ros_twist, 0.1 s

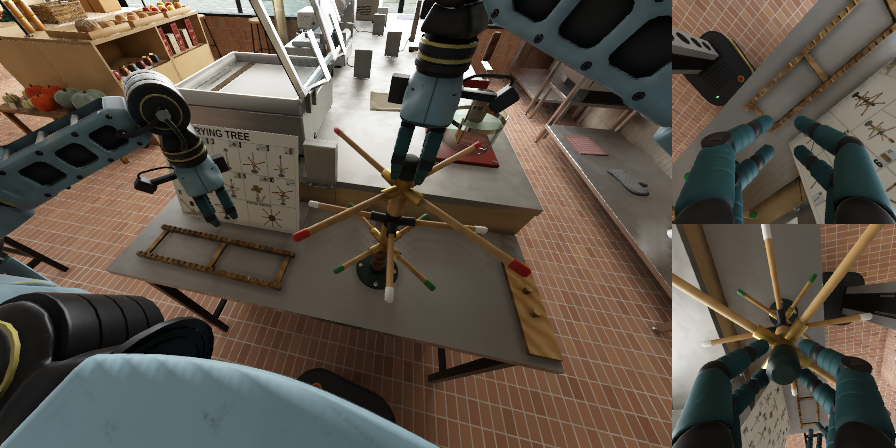R 450 32 1145, 0 0 -100, -100 -2 0, 30, tips 19 -23 132, 19 23 131, -19 23 131, -19 -23 131. L 330 377 1012, 0 0 -100, 57 82 0, 21, tips 18 18 131, 19 -19 131, -19 -19 131, -19 19 131. Base. Camera 124 31 1368, 58 23 -78, 37 -93 0

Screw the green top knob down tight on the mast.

right_twist: {linear: {x: -0.004, y: -0.002, z: 0.004}, angular: {x: -0.01, y: 0.01, z: 1.44}}
right_gripper: {position: 0.030}
right_thumb: {thumb_x: 0.000, thumb_y: 0.000, thumb_z: 0.000}
right_index: {index_x: 0.000, index_y: 0.000, index_z: 0.000}
right_middle: {middle_x: 0.000, middle_y: 0.000, middle_z: 0.000}
right_ring: {ring_x: 0.000, ring_y: 0.000, ring_z: 0.000}
left_twist: {linear: {x: 0.000, y: 0.000, z: 0.000}, angular: {x: 0.00, y: 0.00, z: 0.00}}
left_gripper: {position: 0.021}
left_thumb: {thumb_x: 0.000, thumb_y: 0.000, thumb_z: 0.000}
left_index: {index_x: 0.000, index_y: 0.000, index_z: 0.000}
left_middle: {middle_x: 0.000, middle_y: 0.000, middle_z: 0.000}
left_ring: {ring_x: 0.000, ring_y: 0.000, ring_z: 0.000}
cmd_vel: {linear: {x: 0.000, y: 0.000}, angular: {z: 0.00}}
